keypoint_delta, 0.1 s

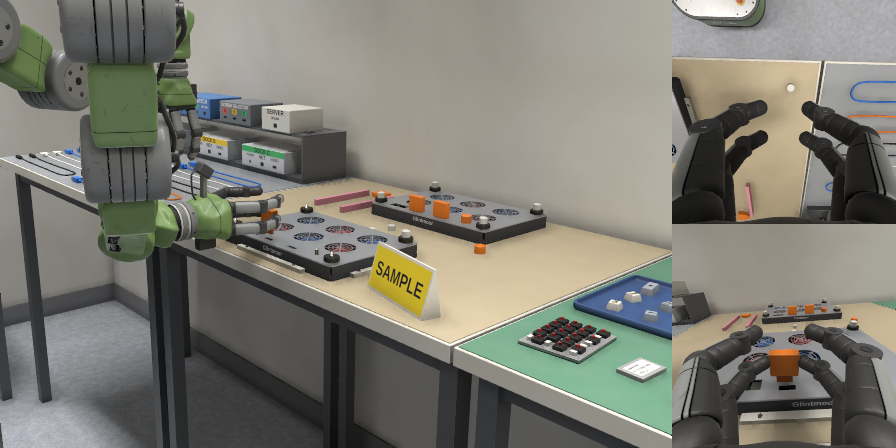R -117 296 1214, 75 0 66, 66 5 -75, 42, tips 18 -29 147, 18 29 147, -18 22 146, -18 -23 146. L -319 248 1463, 0 100 0, -66 0 75, 34, tips 18 25 147, 18 -25 146, -18 -25 147, -18 25 146. Base. Camera 382, 0 26 97, 100 -1 0

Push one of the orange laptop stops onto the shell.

R500506501503502496497497502t500500500i500500500m500480493r500520493 L500500500t500500500i500500500m500500500r500500500 B500500500
